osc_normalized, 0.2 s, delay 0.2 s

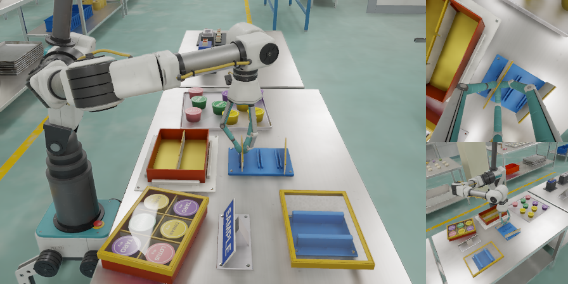R 627 -311 44, 0 0 -100, 100 -2 0, 0, tips 0 -5 199, 4 4 198, -3 4 198. Base. Camera 573 -1235 598, -2 87 -50, 100 2 -1

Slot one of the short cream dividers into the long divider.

[-0.032, -0.007, 0.109, 0.002, 0.004, -0.184, 0.39, 0.000, 0.000, 0.000, 0.006, -0.006, 0.000, -0.006, -0.006, 0.006, 0.000, 0.000, 0.000]
